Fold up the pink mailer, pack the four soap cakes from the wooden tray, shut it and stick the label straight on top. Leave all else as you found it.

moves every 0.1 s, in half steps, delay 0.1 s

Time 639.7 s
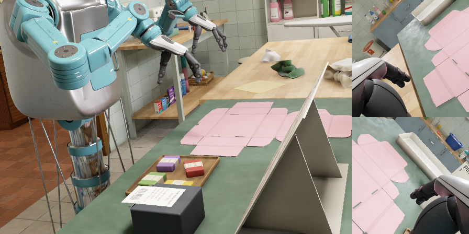C517 R497572580500600500596500473096t515488623i521606624m504606625e432545529 L527570683500600500404500527096t515512623i521394624m504394625e474557747

hold
B503504497
B509515490
B518528482
B525538475
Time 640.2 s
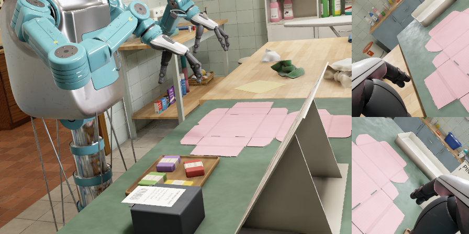C517 R499572581500600500596500471096t515488623i521606624m504606625e433545531 L530569683500600500404500529096t515512623i521394624m504394625e478557748

B528543472
B526541473
B521533478
B514521486
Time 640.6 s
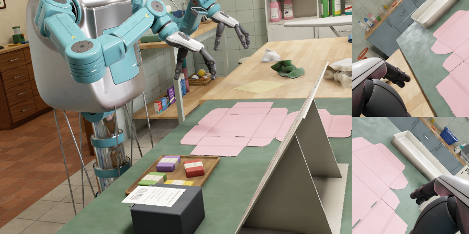C517 R510572588500600500593500463096t515488623i521606624m504606625e440545542 L550570688500600500407500537096t515512623i521394624m504394625e502557755

B506508495
hold
hold
hold
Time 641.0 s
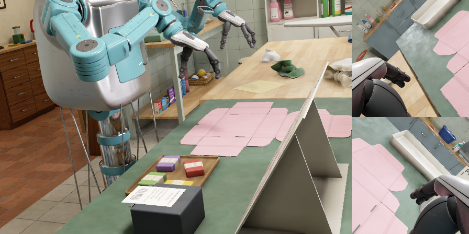C517 R512572588500600500592500462096t515488623i521606624m504606625e442545546 L554570687500600500408500539096t515512623i521394624m504394625e510557757

hold
hold
hold
hold
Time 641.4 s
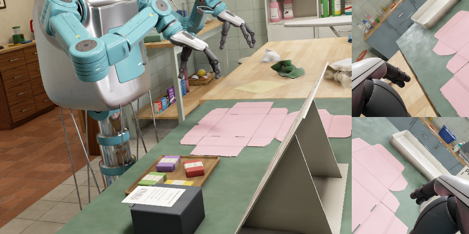C517 R512572588500600500592500462096t515488623i521606624m504606625e442545545 L554570688500600500408500539096t515512623i521394624m504394625e509557757

Lm500502500
Li498500500m500519499
Li496500500m500544485
Li495500500m501556462
